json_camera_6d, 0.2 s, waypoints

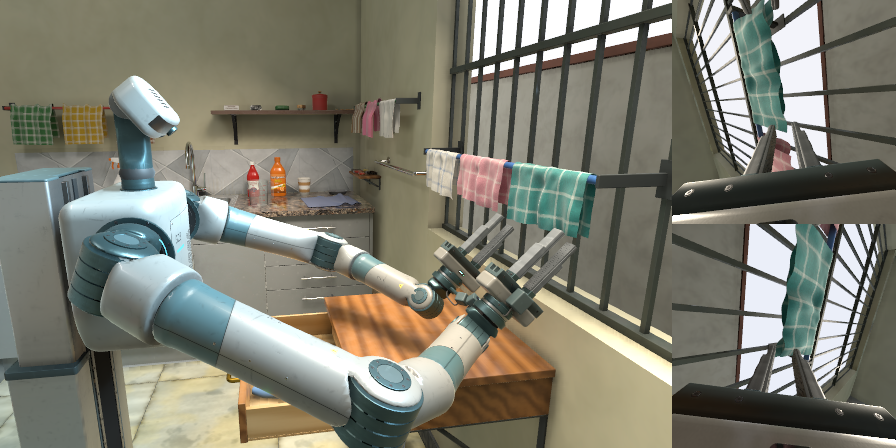R 432 36 824, 69 -72 -5, -70 -66 -27, 31. L 396 2 1023, 70 -72 -6, 70 66 27, 29. Base. Camera 1372, -1 -97 -23
{"right": {"position": [0.432, 0.036, 0.824], "rotation": [-0.158, -0.224, 0.962, -0.704, -0.658, -0.269], "gripper": 0.031}, "left": {"position": [0.396, 0.002, 1.023], "rotation": [0.156, 0.227, -0.961, 0.701, 0.660, 0.270], "gripper": 0.029}, "base": [0.000, 0.000, 0.000]}

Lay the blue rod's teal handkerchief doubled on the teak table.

{"right": {"position": [0.440, 0.022, 0.821], "rotation": [-0.158, -0.225, 0.961, -0.702, -0.659, -0.270], "gripper": 0.031}, "left": {"position": [0.403, -0.012, 1.021], "rotation": [0.156, 0.227, -0.961, 0.700, 0.661, 0.270], "gripper": 0.029}, "base": [0.000, 0.000, 0.000]}
